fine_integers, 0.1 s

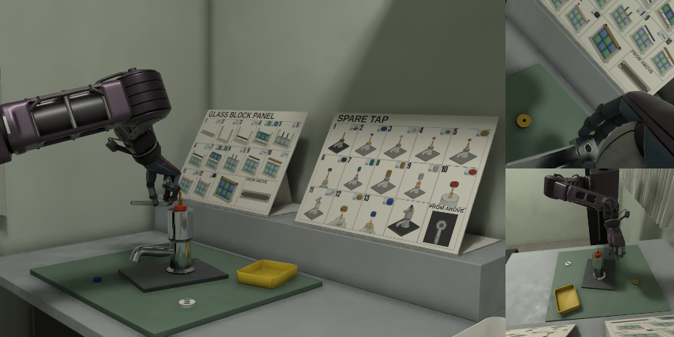R 565 2 970, -1 0 -100, 99 15 -1, 22, tips 13 23 104, 21 57 105, 4 59 105, -9 35 47, -18 35 43. Camera -186 -1143 1202, 67 74 -11, 74 -67 1
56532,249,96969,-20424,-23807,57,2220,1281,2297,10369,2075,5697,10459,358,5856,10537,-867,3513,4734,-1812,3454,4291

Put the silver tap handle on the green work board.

56775,2512,92315,-22289,-22168,50,730,1602,5388,8993,1828,4339,10031,470,4066,9799,-838,3496,4771,-1776,3456,4275
